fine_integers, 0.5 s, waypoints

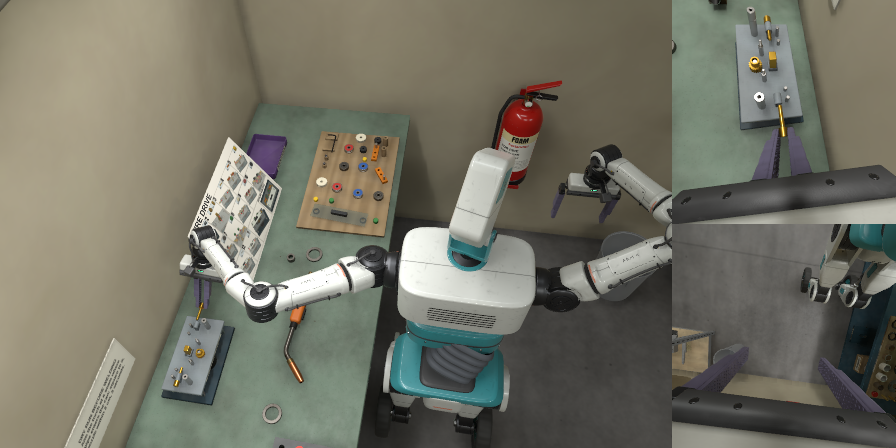R 382 -335 218, 0 0 -100, 0 100 0, 128. L -23 774 97, -38 15 -91, -1 99 17, 14. Base. Camera -687 108 1600, 55 17 -82, 19 -98 -7
38161,-33546,21844,7,31413,12,12800,-2299,77410,9655,648,-27477,-2266,1445,0,0,0

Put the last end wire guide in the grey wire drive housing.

38179,-33563,21869,4,31414,0,12800,-2189,77381,9049,635,-27470,-2348,44,-7,1,-1
